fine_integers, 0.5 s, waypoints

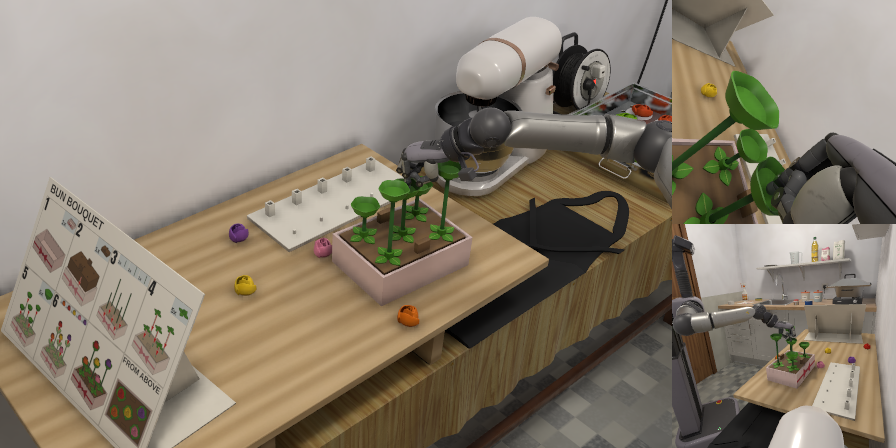R 515 -470 303, 21 -6 -98, 94 -28 22, 0, tips 18 37 68, 14 41 105, 5 36 62, -9 34 56. Base. Camera 564 830 1167, 5 -80 -59, -100 -8 2
51468,-46977,30311,23737,17679,1961,0,1759,3703,6763,1435,4067,10470,478,3616,6248,-864,3417,5590,0,0,0

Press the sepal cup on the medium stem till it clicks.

51448,-47289,32817,23913,17780,1651,0,1759,3676,6765,1341,4222,10462,476,3615,6240,-866,3416,5581,-1,-1,0
